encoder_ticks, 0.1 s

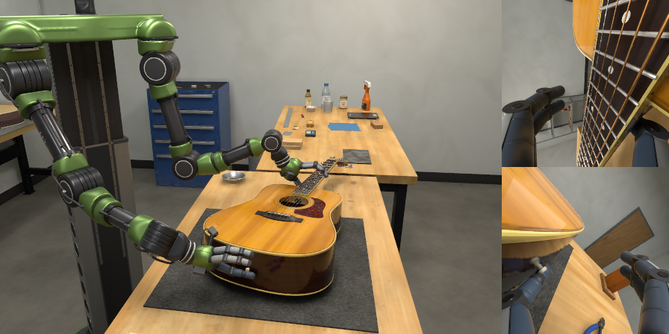R joints -16 33 54 48 -59 -22, 778 111 135, 75 65 -10, 44 -39 81, 101, tips 0 -60 145, 12 59 147, -12 59 147. L joints 47 6 108 2 -87 -6, 493 637 143, 69 61 -39, -30 -24 -92, 60, tips 0 39 145, 12 -38 147, -12 -37 147. Torso joints 699. Camera 1538 -411 741, -77 54 -34, 58 81 -2
1870,2427,2666,2598,1372,1795,101,0,-60,145,12,59,147,-12,59,147,2582,2113,3282,2067,1062,1983,60,0,39,145,12,-38,147,-12,-37,147,699

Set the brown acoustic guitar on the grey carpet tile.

1886,2443,2628,2634,1373,1770,103,0,-61,145,12,59,147,-12,59,147,2548,2108,3266,2064,1079,2020,44,0,34,145,12,-38,147,-12,-38,147,700
